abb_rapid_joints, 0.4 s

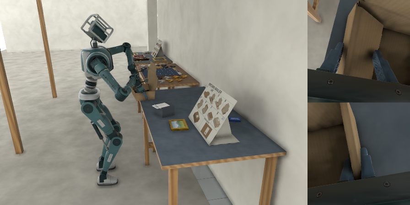R joints 36 36 -62 121 23 -89 61, 431 -115 849, 49 4 -87, 9 -100 0, 9. L joints 100 36 -127 124 50 -54 -69, 418 110 877, 40 -14 -91, 7 -98 19, 56. Torso joints 411. Base. Camera 172 -2210 1567, 14 93 -34, 99 -16 -2
T_ROB_R: MoveAbsJ [36.1,35.7,-61.9,120.6,23.4,-88.8,61.4], vmax, fine, tool0;
T_ROB_R: g_MoveTo 8.8;
T_ROB_L: MoveAbsJ [100.0,35.7,-126.8,124.0,49.6,-54.1,-68.7], vmax, fine, tool0;
T_ROB_L: g_MoveTo 55.7;
Set_torso [410.6];
Set_base [0.0,0.0,0.0];

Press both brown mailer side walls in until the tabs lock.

T_ROB_R: MoveAbsJ [35.9,35.8,-61.9,120.6,23.9,-87.8,60.8], vmax, fine, tool0;
T_ROB_R: g_MoveTo 0.0;
T_ROB_L: MoveAbsJ [97.6,25.1,-128.6,118.2,52.5,-61.8,-68.2], vmax, fine, tool0;
T_ROB_L: g_MoveTo 55.0;
Set_base [0.1,0.0,0.0];
